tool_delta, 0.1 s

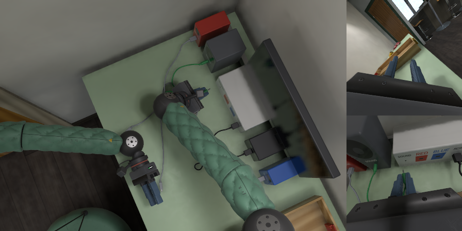R 130 1262 284, 63 68 38, 51 0 -86, 9. L -36 1222 -92, 41 2 -91, -50 84 -21, 34. Base. Camera 2133, 2 99 16, 100 -2 0

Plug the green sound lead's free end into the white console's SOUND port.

R503506521492500508491 L500500500500500500500 B500500500
